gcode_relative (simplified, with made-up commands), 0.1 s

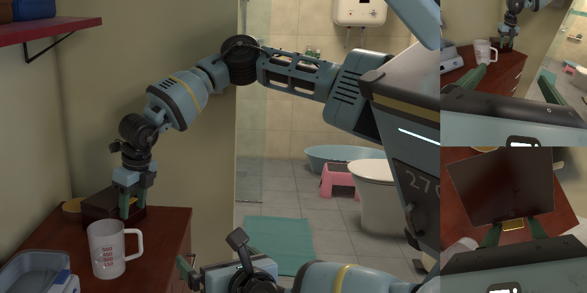R 566 -503 843, 9 -14 -99, -80 -60 1, 53. L 508 -128 919, 2 -98 -18, -100 -1 -4, 110. Camera 765 470 1354, -38 -86 -34, -91 40 1

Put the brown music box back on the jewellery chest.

T1 G91 G1 X-0.3 Y0.2 Z3.6
